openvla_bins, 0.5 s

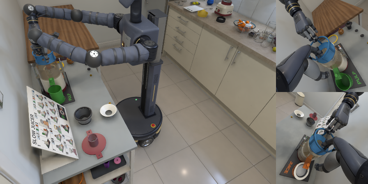R -655 -325 1220, -3 71 70, 35 66 -66, 55, tips 15 12 125, 24 81 125, 6 82 125, -10 40 66, -21 39 59. L -576 -215 1112, -4 71 70, 56 60 -58, 54, tips 15 -12 125, 24 -81 125, 7 -82 125, -10 -40 66, -21 -39 59. Base. Camera 1718, 4 -72 -69

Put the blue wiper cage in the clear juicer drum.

127 139 132 128 128 128 106 128 128 128 128 128 128 128 127 127 128 128 128 128 128 128 128 139 132 128 128 128 104 128 128 128 128 128 128 128 128 128 128 128 128 128 128 128 128 128 128
